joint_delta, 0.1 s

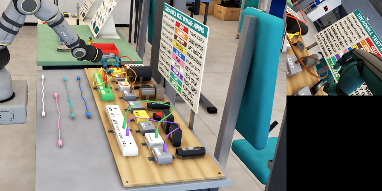R joints 26 27 44 122 14 -28 -43, 563 135 991, 50 -1 -87, 79 41 45, 10, tips 14 23 90, 15 56 92, 5 36 62. Torso joints 577. Base. Camera 237 -1442 1542, 26 89 -38, 96 -25 7

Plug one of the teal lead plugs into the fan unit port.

R426514533506604461523501t500500500i500500500m500500500 B500500500
